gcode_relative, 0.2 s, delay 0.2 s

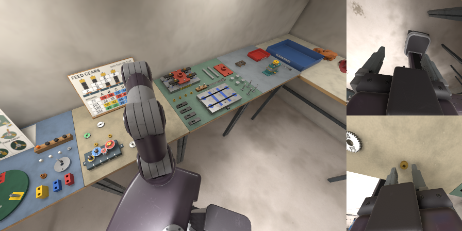R 210 -419 46, 0 0 -100, -24 -97 0, 38. L 356 283 237, 0 0 -100, 0 -100 0, 94. Base. Head -72 54. Camera -37 -70 824, 18 -55 -81, -95 -30 0

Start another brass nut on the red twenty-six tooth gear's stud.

T1 G91 G1 X0.5 Y0.0 Z-4.5 A0.1 B0.2 C0.1 S37.7
T2 G91 G1 X0.4 Y-0.5 Z0.0
